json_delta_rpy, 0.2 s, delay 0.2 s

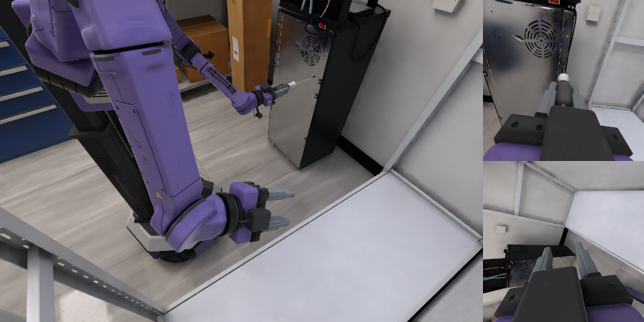R 440 -444 898, 81 31 -50, -21 -64 -74, 47. L 575 229 739, 89 46 -1, 46 -89 -5, 29. Base. Camera 354 -671 1312, 2 65 -76, 100 -6 -3

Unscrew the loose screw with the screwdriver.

{"left": {"position": {"x": 0.1, "y": 0.3, "z": 0.3}, "grip": 0.21}}
